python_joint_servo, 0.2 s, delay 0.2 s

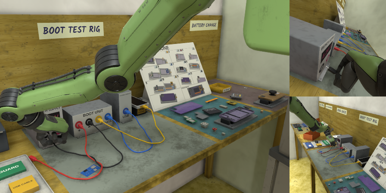R joints 22 35 46 -98 150, 351 -583 28, 5 -27 -96, -97 -23 1, 0, tips 17 36 107, 19 51 108, 7 44 66, -10 42 58. Torso joints 810. Base. Camera 361 175 426, -38 -87 -32, -92 40 0
arm.servo_j([0.385, 0.615, 0.801, -1.709, 2.610])
arm.gripper.move(0.000)
arm.move_thumb(0.017, 0.036, 0.107)
arm.move_index(0.019, 0.051, 0.108)
arm.move_middle(0.007, 0.044, 0.066)
arm.move_ring(-0.010, 0.042, 0.058)
torso.move(0.810)
base.move(0.000, 0.000, 0.000)

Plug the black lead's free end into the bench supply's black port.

arm.servo_j([0.123, 0.644, 1.096, -1.603, 2.569])
arm.move_thumb(0.018, 0.041, 0.105)
arm.move_index(0.020, 0.046, 0.106)
arm.move_middle(0.007, 0.044, 0.065)
